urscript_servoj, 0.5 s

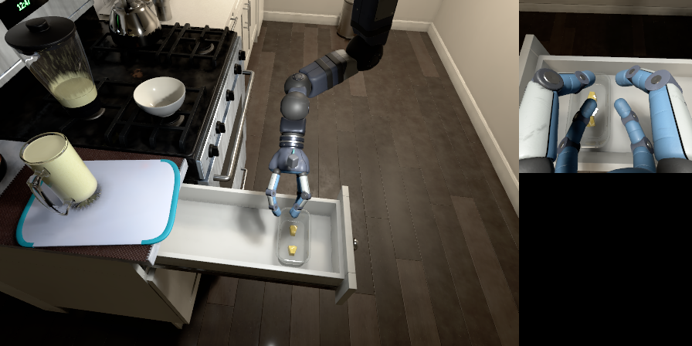R joints -37 -15 99 -56 -35 128, 78 349 168, -10 78 -62, 76 -34 -55, 39, tips 0 -28 146, 27 0 146, 0 28 147, -28 0 147. Torso joints 638. Base. Camera 68 717 774, 13 -60 -79, -97 -22 2
servoj([-0.6464, -0.2634, 1.7304, -0.9819, -0.6112, 2.2337])
rq_move(188)
set_thumb([0.000, -0.028, 0.146])
set_index([0.027, 0.000, 0.146])
set_middle([0.000, 0.028, 0.147])
set_ring([-0.028, 0.000, 0.147])
set_torso([0.638])
set_base([0.000, 0.000, 0.0000])

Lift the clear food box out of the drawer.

servoj([-0.7162, -0.2205, 1.5963, -0.8716, -0.5663, 2.1615])
rq_move(200)
set_thumb([0.000, -0.027, 0.146])
set_index([0.026, 0.000, 0.146])
set_middle([0.000, 0.025, 0.146])
set_ring([-0.025, 0.000, 0.146])
